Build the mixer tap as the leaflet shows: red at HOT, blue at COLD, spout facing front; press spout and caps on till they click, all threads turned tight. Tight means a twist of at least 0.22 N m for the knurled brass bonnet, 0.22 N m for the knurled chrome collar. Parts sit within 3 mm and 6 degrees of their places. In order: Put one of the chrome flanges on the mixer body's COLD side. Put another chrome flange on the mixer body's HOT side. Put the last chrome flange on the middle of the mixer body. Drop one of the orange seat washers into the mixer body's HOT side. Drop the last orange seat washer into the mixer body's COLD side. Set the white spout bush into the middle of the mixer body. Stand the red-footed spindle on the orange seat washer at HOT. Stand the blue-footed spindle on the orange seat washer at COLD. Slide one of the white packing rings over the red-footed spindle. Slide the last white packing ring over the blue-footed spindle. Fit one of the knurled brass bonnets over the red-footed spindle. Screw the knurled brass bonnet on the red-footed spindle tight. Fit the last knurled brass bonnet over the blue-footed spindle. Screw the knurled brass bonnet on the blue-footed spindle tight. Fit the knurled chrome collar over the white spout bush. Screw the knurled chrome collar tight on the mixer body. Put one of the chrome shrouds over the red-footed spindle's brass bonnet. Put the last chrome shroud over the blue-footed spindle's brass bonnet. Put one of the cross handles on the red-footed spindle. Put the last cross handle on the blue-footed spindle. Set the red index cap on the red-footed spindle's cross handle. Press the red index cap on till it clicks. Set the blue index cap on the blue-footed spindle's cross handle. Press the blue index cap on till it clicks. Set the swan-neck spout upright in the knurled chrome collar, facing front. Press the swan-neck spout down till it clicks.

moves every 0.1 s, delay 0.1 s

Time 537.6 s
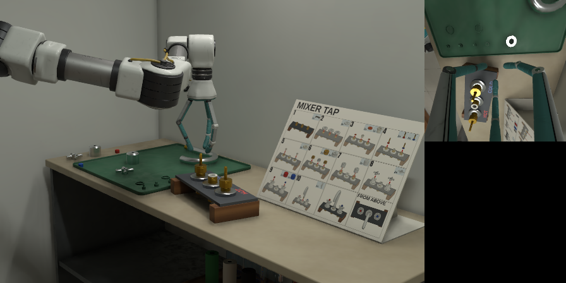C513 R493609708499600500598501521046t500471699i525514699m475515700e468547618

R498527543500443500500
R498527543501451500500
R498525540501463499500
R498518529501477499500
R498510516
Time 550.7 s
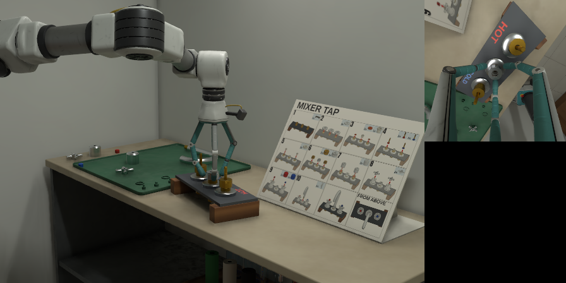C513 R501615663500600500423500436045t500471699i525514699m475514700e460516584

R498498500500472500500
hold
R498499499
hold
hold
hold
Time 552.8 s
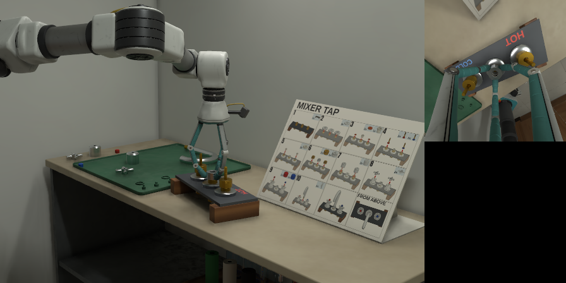C513 R501615663500600500449500414028t500480698i517509699m482510699e461516584

R499498499500565500500e501504501
R499498500500572500500
R499498500500575500500
R498497500500575499500i472485488m529483487
R498497500500575499500
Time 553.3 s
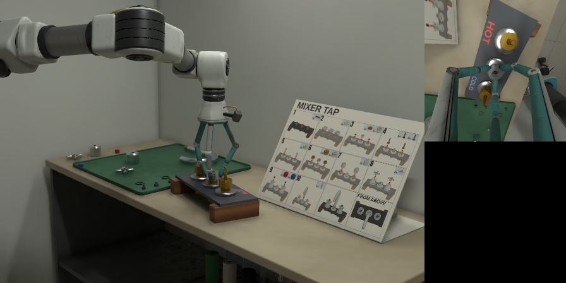C513 R501616663500600500402500480027t500480698i517510699m482511699e461516584

R499498500500575499500
R499498500500576500500
R499498500500576500500
R499498500500575500500t500522492i467484485m532480485e501504501
R499497500500575500500t500525490i463482482m535478482
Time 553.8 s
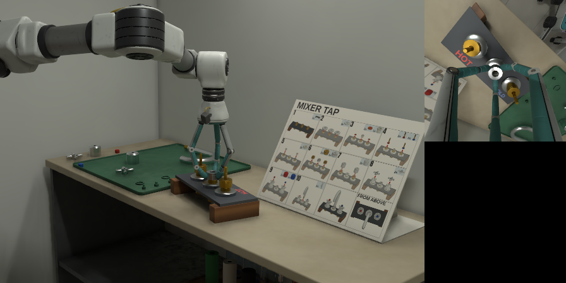C513 R501616663500600500437500577027t500480698i518509699m483511699e461515584

R499497499500575499500t500529489i459480480m539476480
R499498499500575499500
R499497499500575500500
R500497499500575500500t500528489
R500497499500576500500
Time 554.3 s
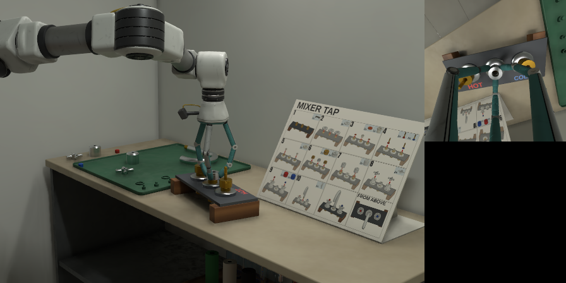C513 R501616663500600500528500596027t500481698i518509699m483510699e460515584

R499497499499576500500
R499497499500576500500i458481479e501503501
R499498499500575500500
R499498499500575500500
R499498499500575500500
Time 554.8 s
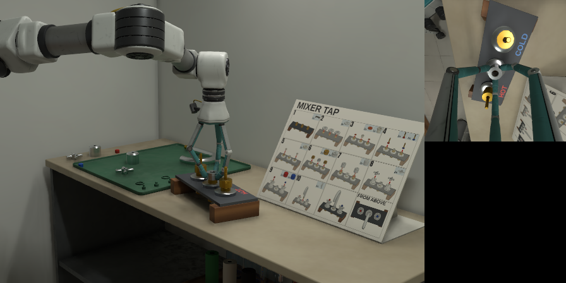C513 R501616663499600500598500520027t500480698i517509699m483510699e461515584

R499497499499575500500
R499497499499575500500
R499497499500575500500
R499497499500572499500
R499497499500552499500t500525491i463483483m537480482
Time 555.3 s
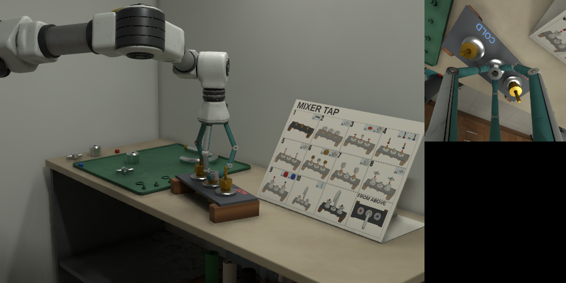C513 R501616663499600500556500417027t500480698i517510699m482510699e461515584

Rt500527490i462481481m539479481e501506500
R499497499500510500500t500528489i460480479m541478479
hold
Rt500525491i463482482m537480482
Rt500527490i462482481m539480481
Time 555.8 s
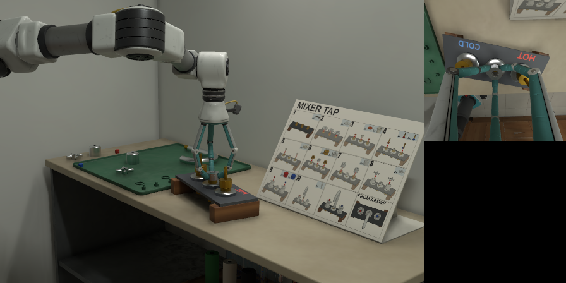C513 R501616663500600500513500401027t500480698i517510699m482510699e461516584

R499497499500499500500t500514496i480490493m520489493
R498497499500497500500t500500499i499500500m500499500
R498497499500484500500t500499500i501500500m499500500
R498498499501462500500t500499500i501501500m499501500
R498498499501442500500t500499500i501501500m500501500
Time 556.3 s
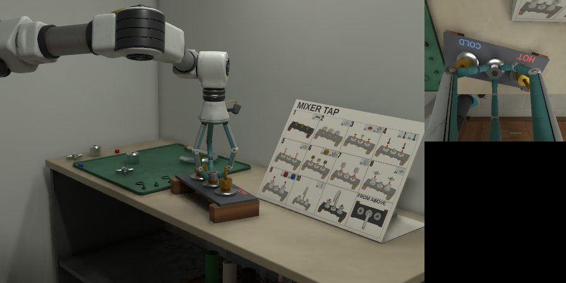C513 R501616663500600500522500402032t500478698i518511699m479510700e461516584

R498499499500431500500t500498500i502501500m499502500
R498499499500427500500t500495501i505502500m496503500
R498499500500426500500t500493501i505502500
R499499500500425500500t500496501i504502500
R499498500500425500500m499501500
